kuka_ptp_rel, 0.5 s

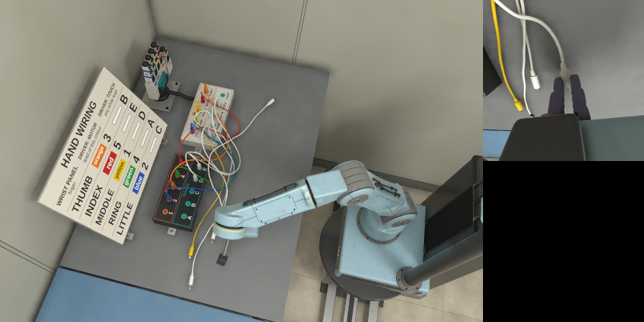R joints -26 31 4 74 -39 93 83, 564 238 38, 3 -15 -99, -98 -18 0, 10. Torso joints 236. Base. Camera 468 594 1296, 9 -43 -90, -97 -23 1

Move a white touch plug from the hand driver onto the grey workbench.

PTP_REL {A1 -0.03, A2 0.69, A3 0.19, A4 2.42, A5 1.12, A6 -3.74, A7 2.73}
GRIP(0.3)
